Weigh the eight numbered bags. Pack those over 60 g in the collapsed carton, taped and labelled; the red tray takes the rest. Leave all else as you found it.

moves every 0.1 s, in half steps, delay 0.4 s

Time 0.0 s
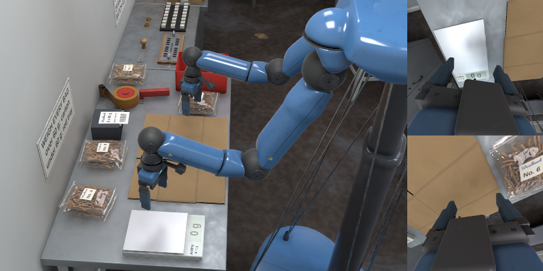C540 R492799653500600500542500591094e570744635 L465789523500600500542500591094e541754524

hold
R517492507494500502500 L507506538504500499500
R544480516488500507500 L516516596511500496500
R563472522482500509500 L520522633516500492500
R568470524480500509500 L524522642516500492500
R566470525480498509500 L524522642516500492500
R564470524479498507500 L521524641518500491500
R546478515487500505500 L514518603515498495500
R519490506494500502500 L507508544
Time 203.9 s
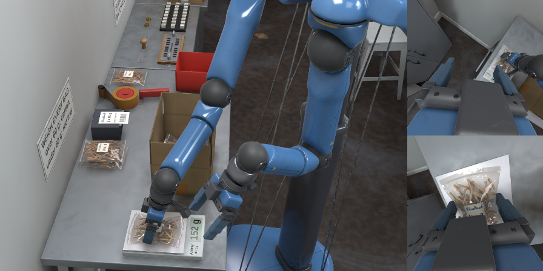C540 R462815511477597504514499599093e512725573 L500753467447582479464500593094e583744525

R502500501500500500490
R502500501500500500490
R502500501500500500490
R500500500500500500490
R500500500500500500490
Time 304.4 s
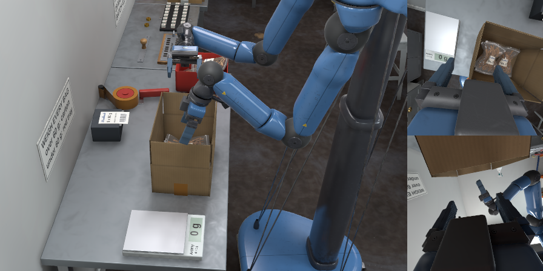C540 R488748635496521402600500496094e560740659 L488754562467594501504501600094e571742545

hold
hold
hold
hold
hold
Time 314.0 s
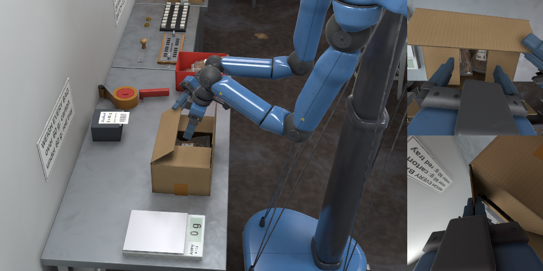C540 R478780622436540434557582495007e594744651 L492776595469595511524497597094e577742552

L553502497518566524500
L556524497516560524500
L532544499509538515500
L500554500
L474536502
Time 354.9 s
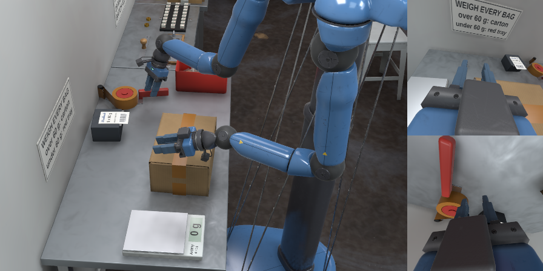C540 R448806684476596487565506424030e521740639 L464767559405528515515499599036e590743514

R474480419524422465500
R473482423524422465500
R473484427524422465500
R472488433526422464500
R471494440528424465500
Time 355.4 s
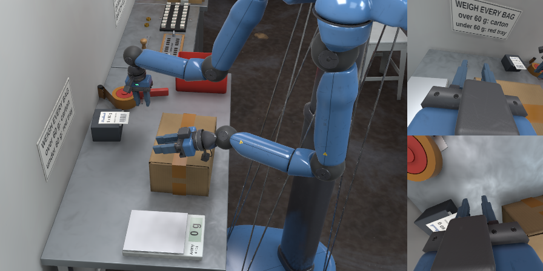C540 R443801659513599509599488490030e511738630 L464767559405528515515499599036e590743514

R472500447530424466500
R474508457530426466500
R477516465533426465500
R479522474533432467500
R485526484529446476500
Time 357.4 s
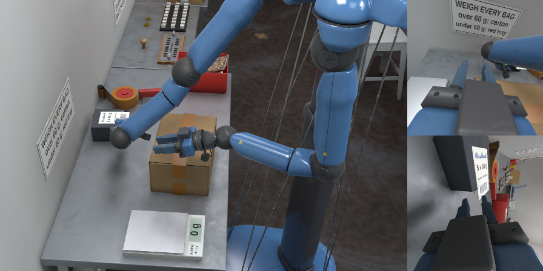C540 R428807630492549587496413549030e488724600 L464767559405528515515499599036e590743514

R501502549
R499502530
R500502509
hold
R501498498500500500470
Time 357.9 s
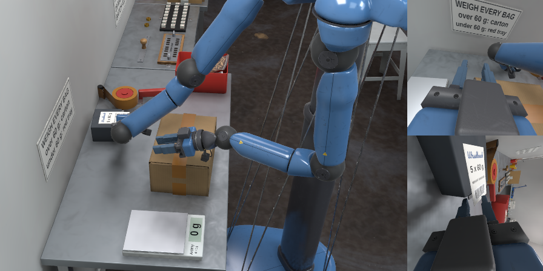C540 R428807639492550586496413549030e492728605 L464767559405528515515499599036e590743514

hold
hold
hold
hold
hold
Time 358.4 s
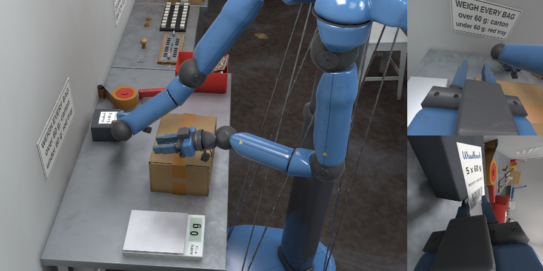C540 R428807642492550586495413549030e493729607 L464767559405528515515499599036e590743514

R501502498
R503492499
R504478497
R505464498
R510456498
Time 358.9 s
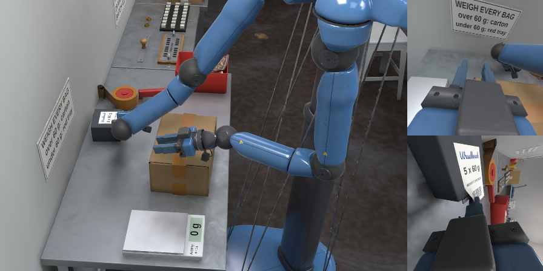C540 R428807642492549587496413549000e493729608 L464767559405528515515499599036e590743514

R509446500
R508438502
R506436501
R504440500
R502462501
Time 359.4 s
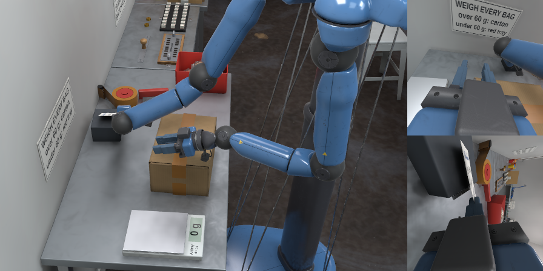C540 R429799642492550586496413550000e502734610 L464767559405528515515499599036e590743514

R502486501
hold
hold
hold
hold
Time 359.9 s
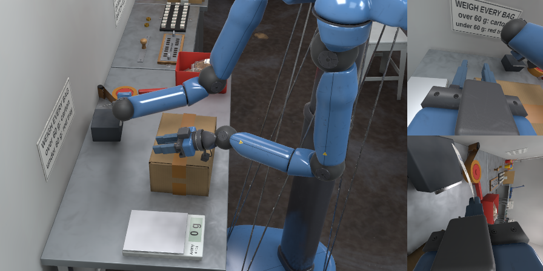C540 R430785642492550586495413550000e510738612 L464767559405528515515499599036e590743514

hold
R499500502
hold
hold
hold
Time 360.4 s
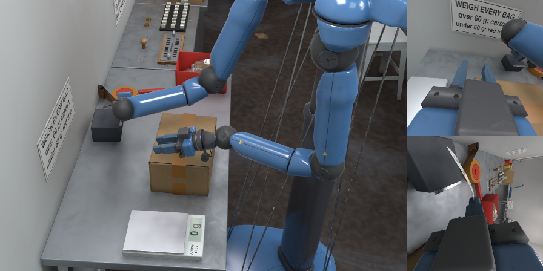C540 R430785642492550586495413549000e510738612 L464767559405528515515499599036e590743514

R514492458504474506500 L502498472501494485483
R525482415506446510500 L504498446500488467500
R536474393507434512500 L510500438502488459500
R537470385507432512500 L512504437502488459500
R538472383509432513500 L513508435500486458500
R536476384509430513500 L511512436501484456500
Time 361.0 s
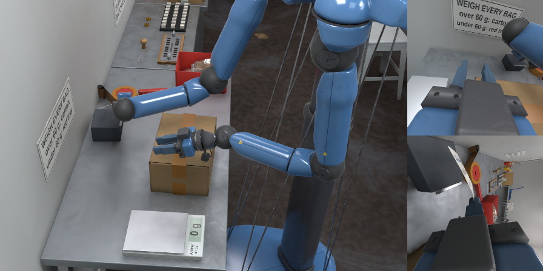C540 R431784638485549586493413548000e515739612 L464767557406532513513498599036e591743514

R535476381509430513500 L511516436503484457500
R536474378509430513500 L511518436503484457500
R540474375507430512500 L511518435503484457500
R543474374507430512500 L510516434503484457500
R545472373508428515500 L507514435503484457500
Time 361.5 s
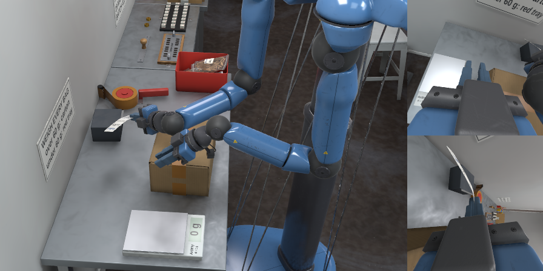C540 R441777608431538562478408532000e543744621 L467768539425566503499494600019e587744517

R548474372508428515500 L504512436501484456500
R550476373507430512500 L497508437500484458500
R551474376507430512500 L491502440502484459500
R536482415505452509500 L492498461502488472500
R516492466503480504500
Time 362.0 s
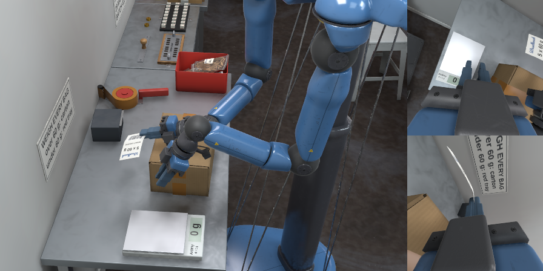C540 R452770574403525509476403509000e551742635 L470773521456590497482494598019e571744520

hold
L504498502498500499500
hold
hold
B494500493
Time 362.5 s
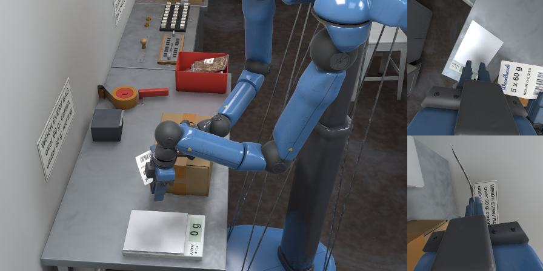C540 R461765549408517465484402494000e552741640 L468774509484599496471499596019e554740518

B483501480
B469503463
B457505449
R517492507 B448506439
B443507434
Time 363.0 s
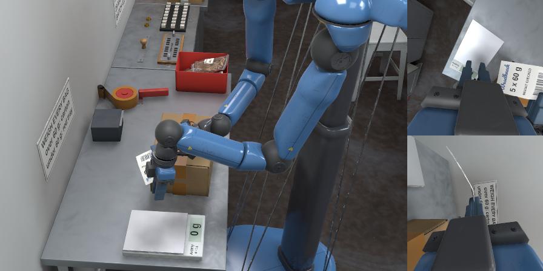C540 R462765551408518465484402494000e554741641 L468774510484599495472500596019e554740518

B443507434
B448507438
R493502493 B456506446
R491504495500500500500 B467505458
B480503474
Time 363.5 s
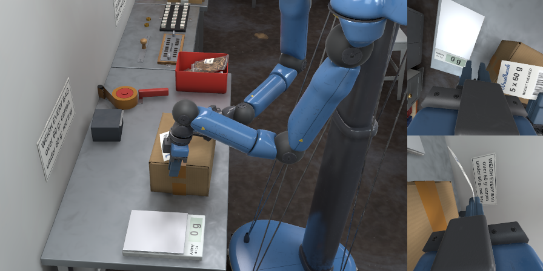C540 R483765579403517484483402498000e590741649 L482773539483599498491500600019e566740529

hold
hold
hold
R494502500
hold
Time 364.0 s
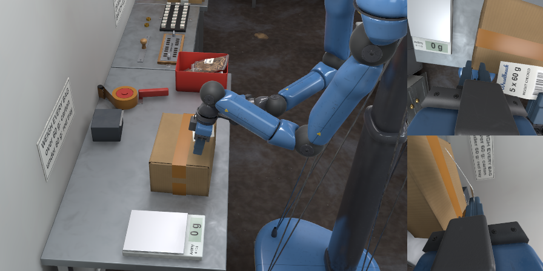C540 R508765600401516502484401501000e624741650 L499773560483598501509500600019e580740536

hold
hold
hold
hold
hold
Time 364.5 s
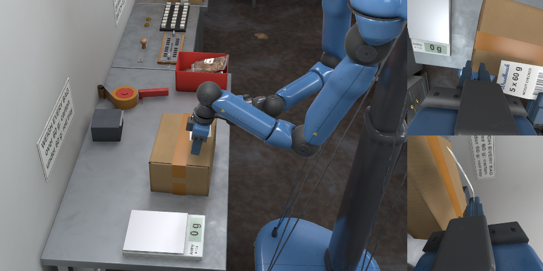C540 R505766600402517502483401501000e624741650 L496774561484599501509500600019e579740536

R500528500
R504548498500500498500
R506536498
hold
hold
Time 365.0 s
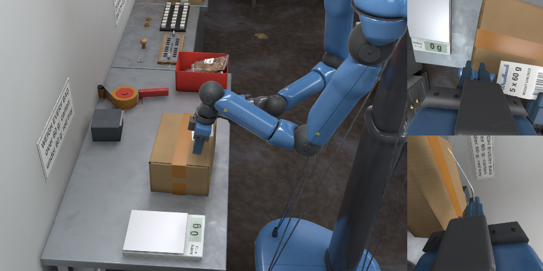C540 R506765600401517502483401501000e624741650 L497774561483599501509500600019e580740536

hold
R500520504
R502542508 L502502508
R503550510 L507518551
R505546512 L510534593
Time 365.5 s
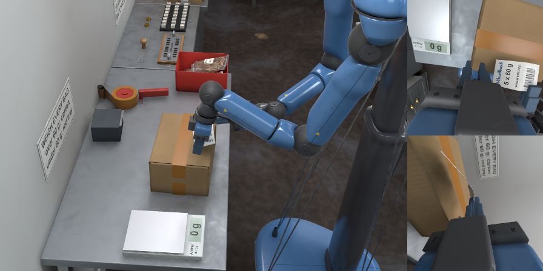C540 R507772600402518502482402501000e623742650 L498773561483599501509500600019e580740536

R505534514 L511542607500502500500
R503526516 L512544599
R503522516 L506540562
R503518516 L503536524
R502508508 L502534506
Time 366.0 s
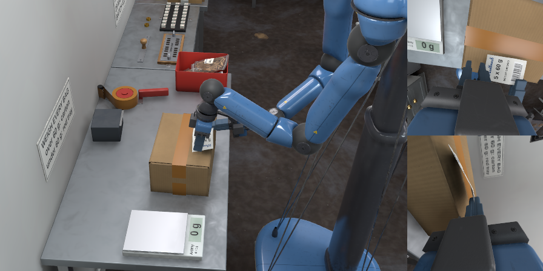C540 R507782602402518502482402501000e623742648 L499778571483599501509500600019e579740539

L502532502
R500500500 L500518502
hold
L500514500
hold
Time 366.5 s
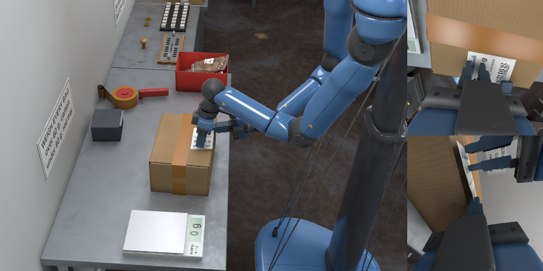C540 R508787606402518502482402501000e624742648 L500789585483599501510501600019e578739544

R500500500500500500510
R498498500 L500512500
R498496500 L500510500
hold
R502500500
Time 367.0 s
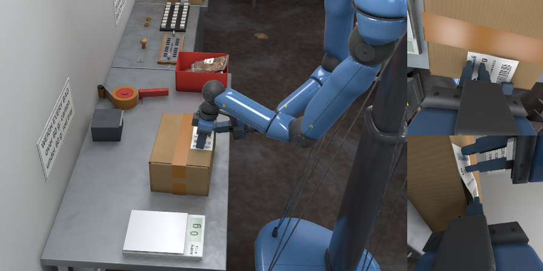C540 R508787606402518502482402501000e623742648 L500789586483599501510500600018e578739544

R514502499
R528504498
R536502498
R542502505 L498508502
R565496524 L500500502
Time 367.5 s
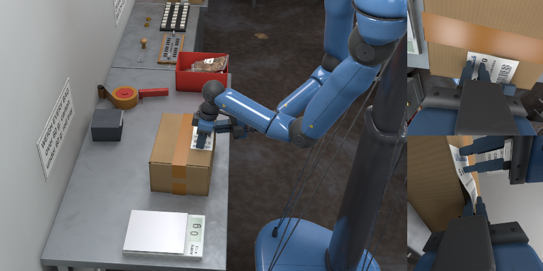C540 R508786606402517502483401501009e623742648 L500789586483599501510500599018e578739544

R582488541 L500492506
R556490533 L501492518
R519494513 L503496524
L503508514
R498500498500500500540 L500514502
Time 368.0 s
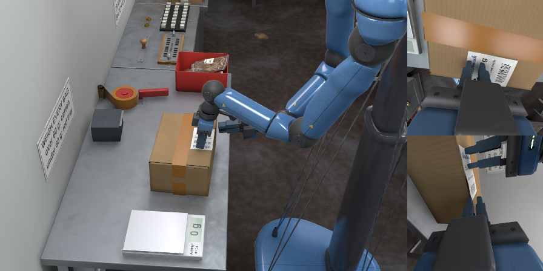C540 R519786607402518502482402500010e628739656 L500789586484599501510500600019e578739544

R498500496500500500540 L498512498
R498500498502500500540
R498502500500500500540
R498502502
hold
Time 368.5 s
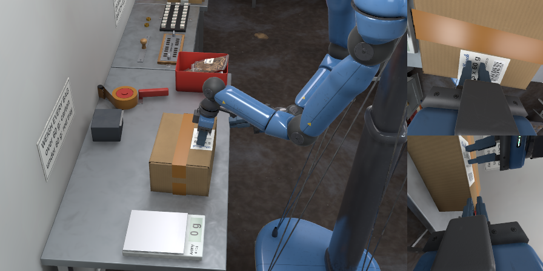C540 R527784612402518502482402501010e632737663 L501789590483599501510500600019e577738545

hold
hold
L498508498
L500500504
L501492514
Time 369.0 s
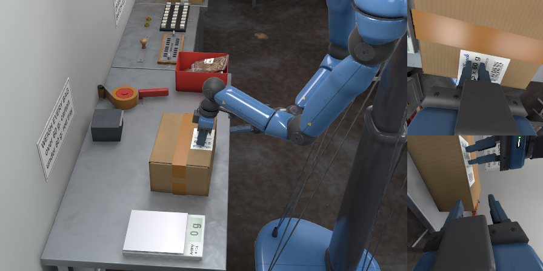C540 R527785612402517502483402501060e632737663 L501789590483599502510500600019e577738545

L504492540
L506496560
L505506546
L503514516
L500512500
L500508498
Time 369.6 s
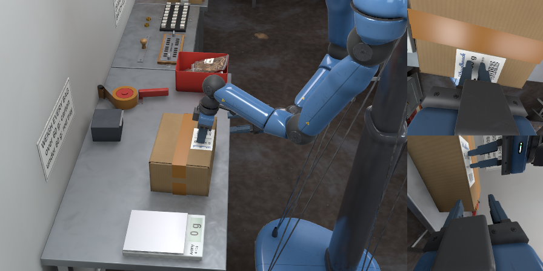C540 R526785611402518502482402501060e632737663 L501789594484599501510500600019e576738547

L500500500
L502492504
L503492514
L503498522
L503508516
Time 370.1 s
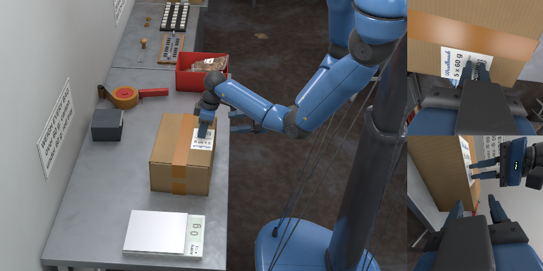C540 R527785611402517502483402501060e632737663 L502789600483599502510500600018e575736550

L502512506
L500510500
hold
hold
hold
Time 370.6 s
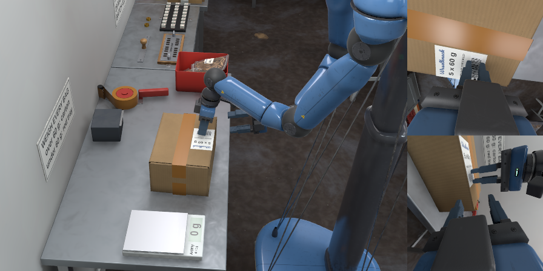C540 R527785612402518502482402501060e632737663 L502789603483599501510500600019e574736552

L500492498
L500474494500500500540
L497448482500500500540
L496430466500500500540
L495418454500500500540
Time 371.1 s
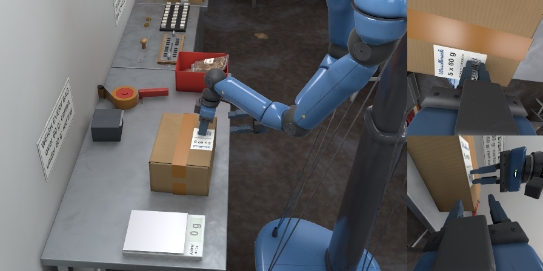C540 R527785611402518502483402501060e632737663 L502789603483599501510500600018e574735552

L495416448500500500539
L495416446
L495422450
L496450468
hold
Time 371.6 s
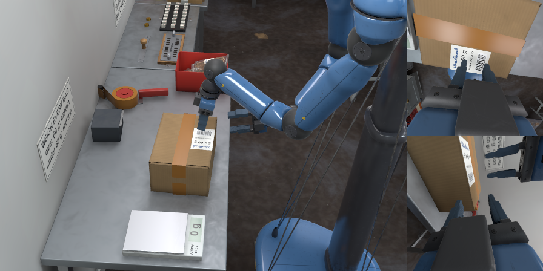C540 R527785612402518502482402501060e632737663 L501775597483599502510500600046e574736550

hold
hold
hold
hold
hold
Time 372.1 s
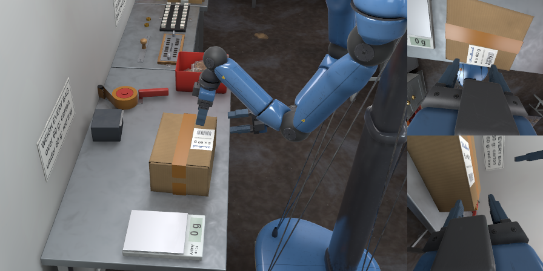C540 R527785611402518502482402501060e632737663 L501759587483599502510500600070e572736548

hold
hold
hold
L500498500
hold
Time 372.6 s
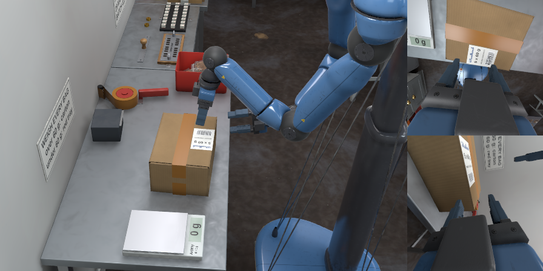C540 R527785612402518502482402501060e632737663 L501759587483599502510500600070e572736548

hold
L500500500
hold
hold
hold
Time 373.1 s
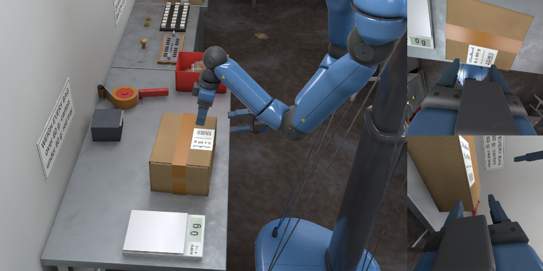C540 R527785612402518502482402501060e632737663 L501759587483599502510500600070e572736548

done
